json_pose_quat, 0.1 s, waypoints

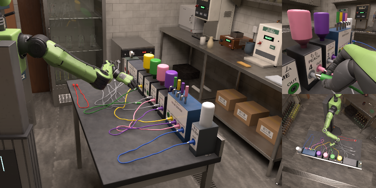R 331 -668 136, 17 -59 -79, -81 -54 23, 3, tips 16 34 125, 16 59 126, 6 45 63, -11 44 56. Base. Camera -1268 -544 845, 90 -9 -42, -8 -100 4
{"arm": {"position": [0.331, -0.668, 0.136], "rotation": [0.243, 0.849, -0.415, 0.218], "gripper": 0.003, "thumb": [0.016, 0.034, 0.125], "index": [0.016, 0.059, 0.126], "middle": [0.006, 0.045, 0.063], "ring": [-0.011, 0.044, 0.056]}, "base": [0.000, 0.000, 0.000]}

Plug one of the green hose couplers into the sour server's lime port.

{"arm": {"position": [0.331, -0.668, 0.137], "rotation": [0.243, 0.847, -0.417, 0.222], "gripper": 0.000, "thumb": [0.017, 0.044, 0.122], "index": [0.017, 0.049, 0.122], "ring": [-0.011, 0.043, 0.056]}, "base": [0.000, 0.000, -0.036]}
